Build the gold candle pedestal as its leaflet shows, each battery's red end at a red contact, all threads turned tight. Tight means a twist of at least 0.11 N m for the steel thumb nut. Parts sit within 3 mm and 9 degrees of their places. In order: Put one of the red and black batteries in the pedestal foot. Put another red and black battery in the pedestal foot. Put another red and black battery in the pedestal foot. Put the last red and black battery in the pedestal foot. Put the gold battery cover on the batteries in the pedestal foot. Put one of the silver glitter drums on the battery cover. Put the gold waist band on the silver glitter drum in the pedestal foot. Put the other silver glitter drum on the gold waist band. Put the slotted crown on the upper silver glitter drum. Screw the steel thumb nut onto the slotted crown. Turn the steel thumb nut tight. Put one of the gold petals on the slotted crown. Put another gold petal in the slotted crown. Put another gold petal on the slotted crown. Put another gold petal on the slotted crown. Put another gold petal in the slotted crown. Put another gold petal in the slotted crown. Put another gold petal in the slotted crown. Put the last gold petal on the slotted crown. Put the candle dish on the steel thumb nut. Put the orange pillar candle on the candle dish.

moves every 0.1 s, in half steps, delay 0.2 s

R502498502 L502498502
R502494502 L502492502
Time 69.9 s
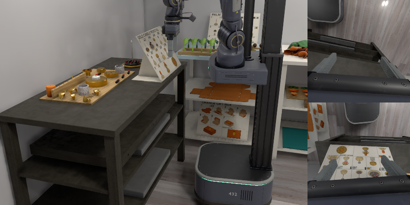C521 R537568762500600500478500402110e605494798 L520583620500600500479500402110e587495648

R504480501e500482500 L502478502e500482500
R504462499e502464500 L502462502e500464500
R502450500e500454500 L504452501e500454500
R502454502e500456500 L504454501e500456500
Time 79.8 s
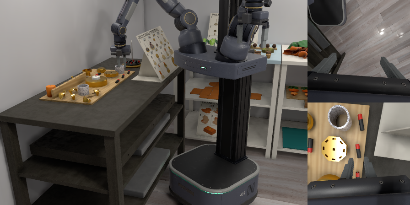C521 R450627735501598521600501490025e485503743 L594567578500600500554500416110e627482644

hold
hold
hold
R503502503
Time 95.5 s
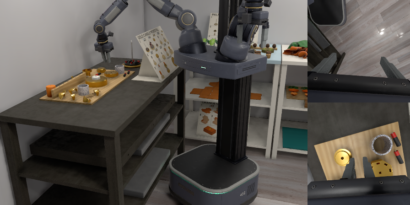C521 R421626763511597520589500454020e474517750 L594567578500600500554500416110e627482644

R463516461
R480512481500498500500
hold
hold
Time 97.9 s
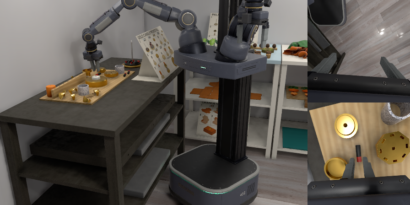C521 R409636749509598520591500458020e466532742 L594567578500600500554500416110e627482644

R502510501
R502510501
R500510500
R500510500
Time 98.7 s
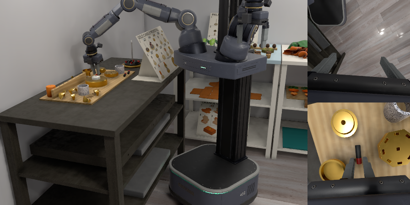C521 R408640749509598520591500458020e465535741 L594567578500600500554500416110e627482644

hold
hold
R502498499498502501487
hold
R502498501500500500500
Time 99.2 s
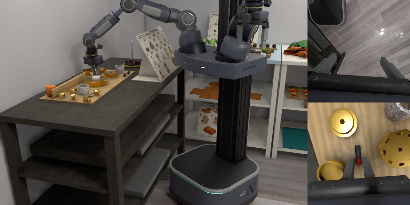C521 R409642749509598520591500458020e465536742 L594567578500600500554500416110e627482644

hold
hold
hold
R500490500
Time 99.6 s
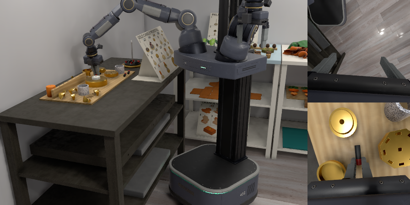C521 R409642749509598520591500458013e465536742 L594567578500600500554500416110e627482644

R502478501
R509462510
R518450520500502500500
R529440535500504500500
R544440549500506500500
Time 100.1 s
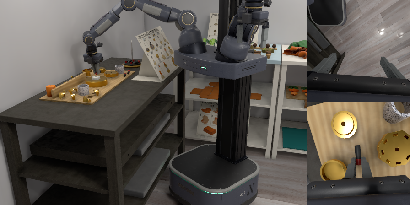C521 R409638750509598520591500458013e466533742 L594567578500600500554500416110e627482644

R564454566500508500500
R576470577500508500500
R584488585500508500500
R589498586499508498500
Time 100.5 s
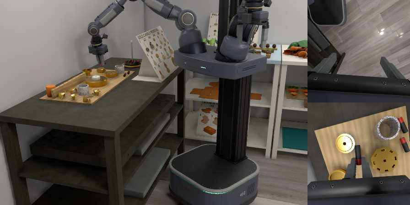C521 R420627762510598519589500454013e475516750 L594567578500600500554500416110e627482644

R591506587501508498500
R590506590502508499500
R589506588500508500500
R589506588500508500500
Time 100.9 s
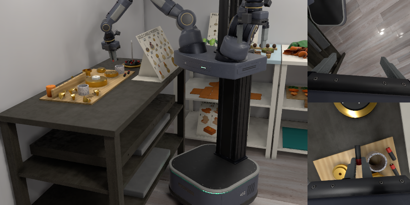C521 R436626778511598519586500449013e480510757 L594567578500600500554500416110e627482644

R584510592500508500500
R569514592500508500500
R549518586500506500500
R531520574500506500500
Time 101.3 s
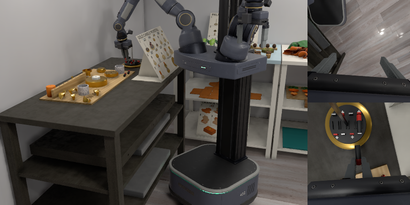C521 R454628796512598518583500445013e486506766 L594567578500600500554500416110e627482644

R514518552
R502514535
R499508519
hold
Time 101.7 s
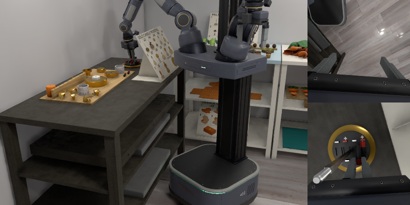C521 R461633812513598517581500441013e487510776 L594567578500600500554500416110e627482644

hold
hold
hold
R502498499500502500500
R501498498
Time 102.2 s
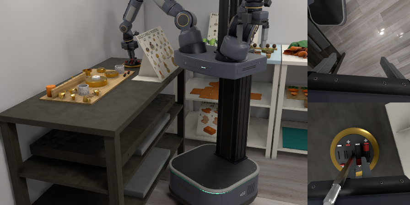C521 R460634814513598518581500441013e487511776 L594567578500600500554500416110e627482644

hold
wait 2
R500500500
R500504500
R500508500
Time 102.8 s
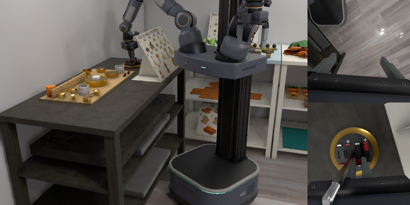C521 R460634813513598517580500441013e487511776 L594567578500600500554500416110e627482644

R500510500
R498512501
R500514500
R500514500
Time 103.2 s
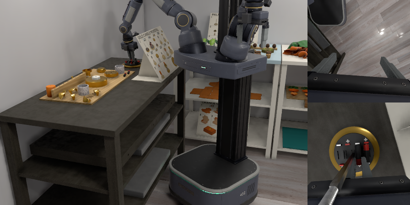C521 R460636813513598517580500441013e485513776 L594567578500600500554500416110e627482644

R502510499
R499506498
hold
hold
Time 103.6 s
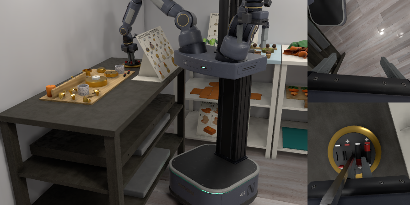C521 R460638814513598518580500441013e484514777 L594567578500600500554500416110e627482644

R502498499500500500500
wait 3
R500498500500500500510
R499500498500500500504
R498500499
R501500496
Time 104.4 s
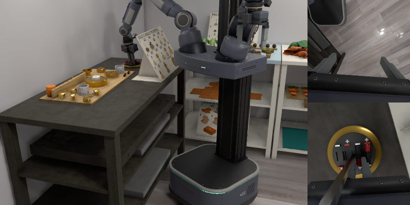C521 R460638814514597518580500441013e484515777 L594567578500600500554500416110e627482644

hold
hold
hold
R501492498
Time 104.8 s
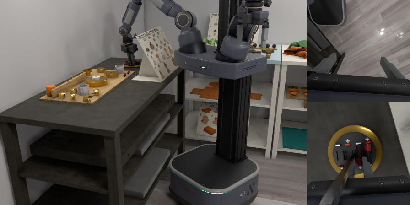C521 R460638814514597518580500440017e484515776 L594567578500600500554500416110e627482644

R504484499
R503474489499498502500
R501468477499494502500
R497468455500488500500
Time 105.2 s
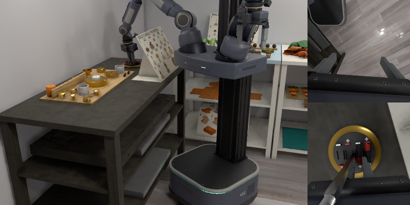C521 R460637813514597518580500441017e484514776 L594567578500600500554500416110e627482644

R495470435500484500508
R492476411498480501500
R489480395498476501500
R489486386500474500500
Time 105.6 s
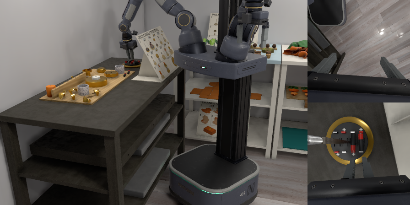C521 R459630802511598519586500448017e487507771 L594567578500600500554500416110e627482644

R488488385500474500500
R489488380500472500500
R489488380500472500500
R489492386500472500500
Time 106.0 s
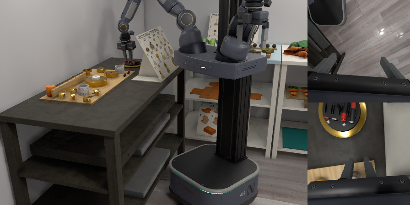C521 R456627778507598520594500465025e489502761 L594567578500600500554500416110e627482644

R489498388500472500500
R491506400500476500500
R494512416500480500500
R494514439500484500500
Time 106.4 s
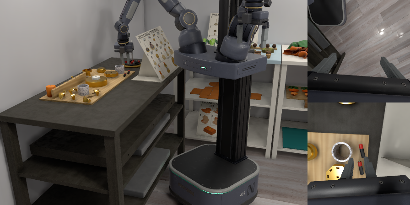C521 R453627752503598522599500487025e488500746 L594567578500600500554500416110e627482644

R495514462500490500500
R499510482
R500504494498498501500
hold
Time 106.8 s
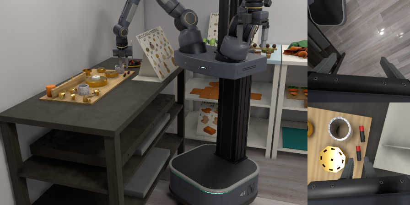C521 R452630743501597522600500494025e486502741 L594567578500600500554500416110e627482644

hold
R502498501
hold
R501508502
R501522502
R501538502
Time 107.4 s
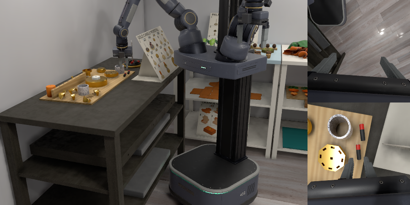C521 R452630743501598522600500495025e485502741 L594567578500600500554500416110e627482644

R501548502
R501548502500502500500
R502536501
R502520501
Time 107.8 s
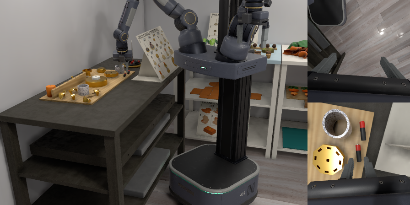C521 R452637743501598522600500495025e481508738 L594567578500600500554500416110e627482644

hold
hold
R502498501500500500482
hold
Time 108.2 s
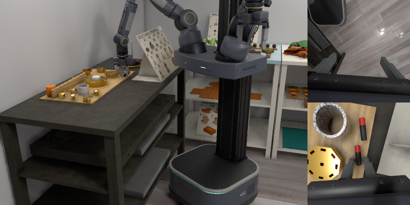C521 R452642743501598522600500494025e478511737 L594567578500600500554500416110e627482644

hold
hold
hold
hold
hold
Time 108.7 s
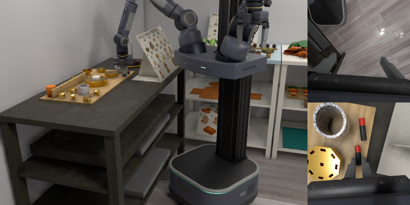C521 R452642743501598522600500494012e478511737 L594567578500600500554500416110e627482644

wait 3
R501500502
hold
hold
R501490502
R501480504
R503464510500502500500
R502448520500504500500
R503428537500508500500
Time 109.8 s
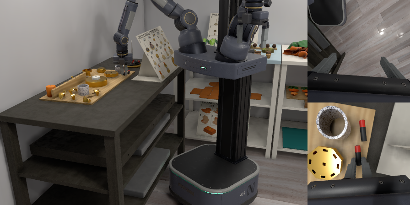C521 R452640744501598522600500494012e479510737 L594567578500600500554500416110e627482644

R504418553500514500500
R504416570500518500500
R500422584500518500500
R495442595502520499500
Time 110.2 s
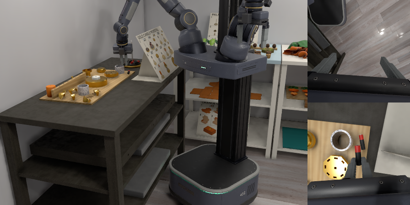C521 R452625752503598522599500487012e487501746 L594567578500600500554500416110e627482644

R491464601502520499500
R485486611500520500500
R481502618500520500500
R480512621500520500500
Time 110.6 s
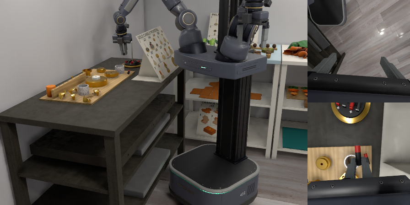C521 R451614772506598521596500473012e495495756 L594567578500600500554500416110e627482644

R479514623502520499500
R484516620501520502500
R490522612501520502500
R506534594501520502500
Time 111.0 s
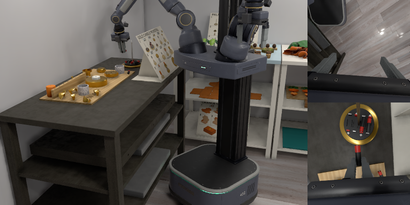C521 R446617796510597520591499459012e491501764 L594567578500600500554500416110e627482644

R520548573502518499500
R535554546502516499500
R544556527500514500500
R539546513501510502500
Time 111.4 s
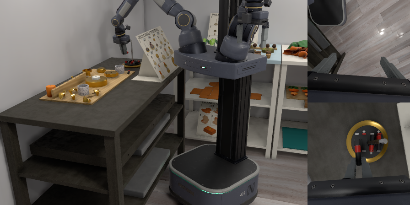C521 R448625815512597519585500447012e486510773 L594567578500600500554500416110e627482644

R529530506501508502500
R515514502
hold
hold
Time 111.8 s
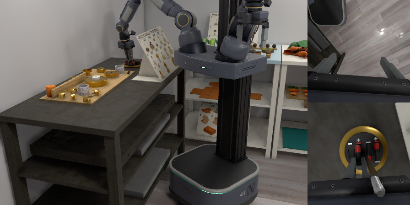C521 R455634817513598518581500441012e484514776 L594567578500600500554500416110e627482644

hold
R502500499
R502504499
R502510499
R502512501
R502514501
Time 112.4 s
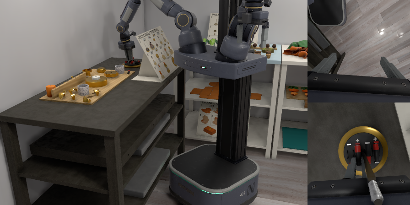C521 R455634817513597518581500441012e484515776 L594567578500600500554500416110e627482644

R502514499
R502512499
R502508499
hold
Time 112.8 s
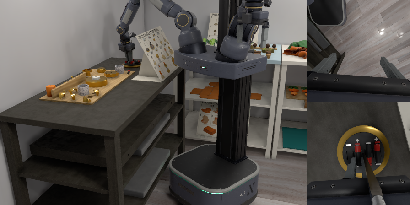C521 R455637817513597518581500441012e482517777 L594567578500600500554500416110e627482644

R502500499
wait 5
R501498498
hold
hold
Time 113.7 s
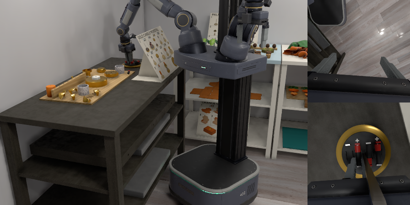C521 R455639817513597518581500441012e482518777 L594567578500600500554500416110e627482644

hold
R502500499500500500510
R502500499500500500507
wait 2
R504500499
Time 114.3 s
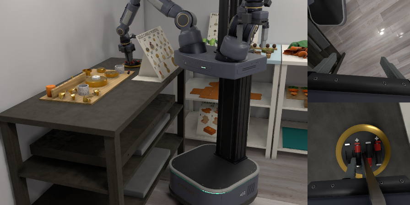C521 R455639817513597518581500441015e482518777 L594567578500600500554500416110e627482644

hold
R504494499
R504486499
R502476493501506502500
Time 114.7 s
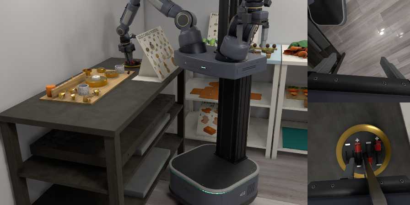C521 R455639817513597518581500441019e482518777 L594567578500600500554500416110e627482644

R502466487499516504500
R503458474498534507500
R504456459497554511500
R503458441498572513500
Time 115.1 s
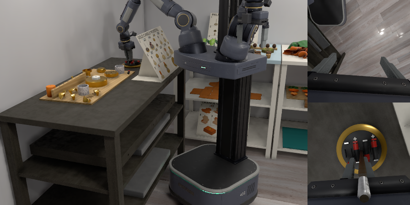C521 R455632814512598516573502431019e485512774 L594567578500600500554500416110e627482644

R506462429496586514500
R505464421493598512500
R505464421493602511500
R505466421492600509500
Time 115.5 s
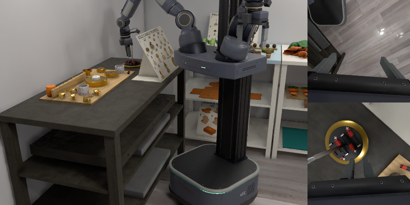C521 R456624800509599507521505402019e489504767 L594567578500600500554500416110e627482644

R506468423492600507500
R506476423490604503500
R505492425487602500500e505488467
R504512432486600496500
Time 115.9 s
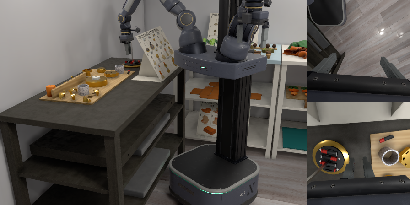C521 R456618786505600497458500409019e493499762 L594567578500600500554500416110e627482644

R502530437488600493500
R502542445487592491500
R503544453487580491500
R504536465489564493500
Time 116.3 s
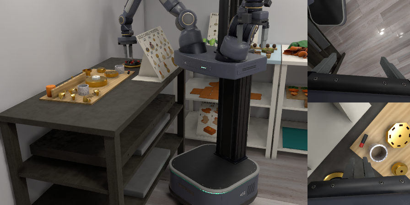C521 R457623770502599484406496467019e490499755 L594567578500600500554500416110e627482644

R504526478494544495500
R502514487497526497500
R503504495
hold
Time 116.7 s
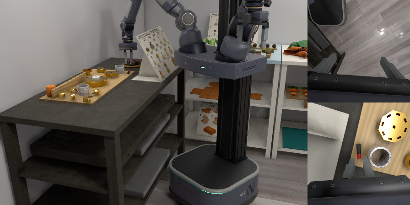C521 R457629765500598479400500500019e486503754 L594567578500600500554500416110e627482644

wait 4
R501498502
hold
hold
hold
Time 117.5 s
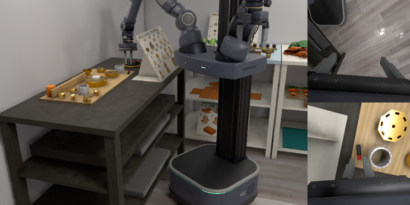C521 R457630765500598479400500502019e486503754 L594567578500600500554500416110e627482644

R502502501
R502506501
R502510501
R501512502
R502512501
R502510499
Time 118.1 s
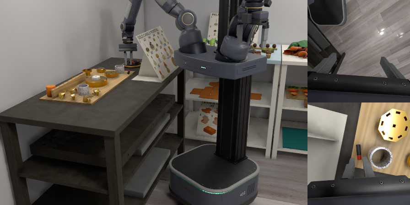C521 R457631765500598479400500502019e485504754 L594567578500600500554500416110e627482644

R502510499
R500510500
R502510501
R502510501
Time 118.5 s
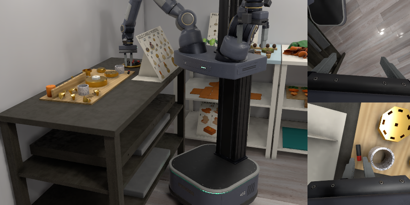C521 R457633765500598479400500502019e483506755 L594567578500600500554500416110e627482644

R502510501
R500510500
R500510500
R502512501
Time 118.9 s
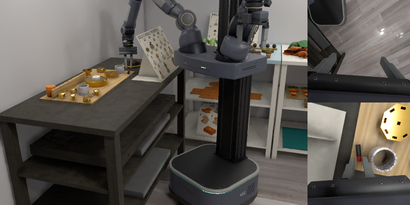C521 R457636765500598479400500502019e482508755 L594567578500600500554500416110e627482644

R502512501
R502510501
R501510502
R501510502
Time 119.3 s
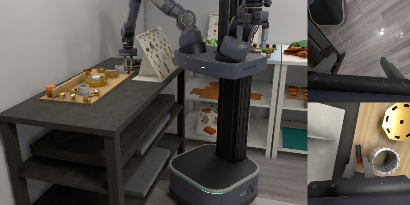C521 R457639765500598479400500502019e480510756 L594567578500600500554500416110e627482644

R502510499
R502510499
R502508501
hold
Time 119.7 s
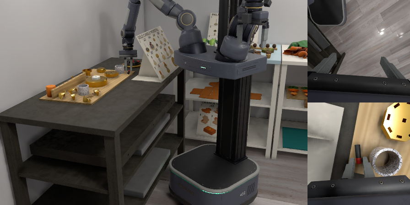C521 R457641765500598479400500502019e479511757 L594567578500600500554500416110e627482644

hold
R502500499498500501488
hold
hold
